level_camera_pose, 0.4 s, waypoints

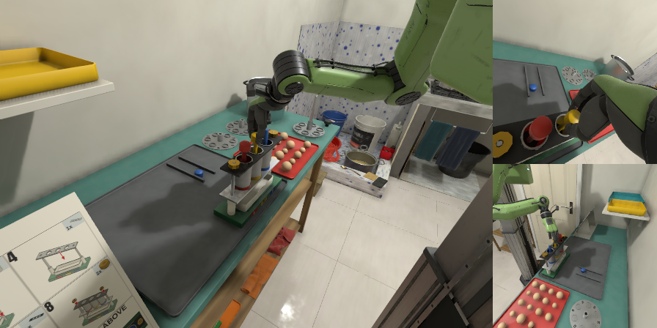R 51 322 635, -3 100 -1, -28 1 96, 20, tips 16 27 124, 23 62 125, 6 62 124, -10 43 56. Base. Camera 545, 4 55 84, 100 -7 0
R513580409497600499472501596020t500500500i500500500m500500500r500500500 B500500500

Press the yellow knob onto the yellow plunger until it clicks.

R513584409498600498465501594004t503537484i498480492m500484493
